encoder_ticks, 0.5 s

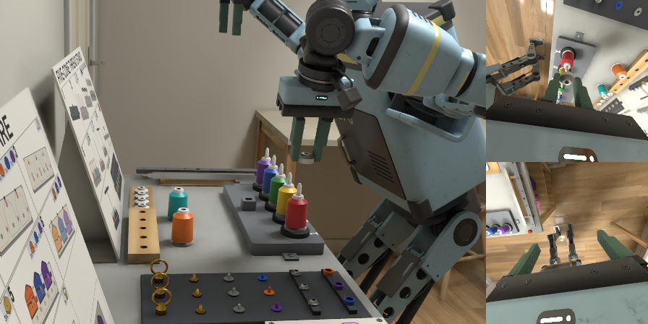R joints 160 35 -90 100 -52 105 -109, 406 -148 336, 0 0 -100, 0 -100 0, 110. L joints 139 78 -94 96 -69 103 -75, 442 456 170, -4 -26 -96, 99 -12 0, 26. Torso joints 383. Base. Camera 821 1285 383, -30 -92 -25, -95 30 7
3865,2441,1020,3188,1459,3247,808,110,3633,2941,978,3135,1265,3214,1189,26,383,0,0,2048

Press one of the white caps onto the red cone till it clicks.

3865,2441,1020,3188,1459,3247,808,110,3604,2951,971,3175,1257,3172,1206,16,383,0,0,2048
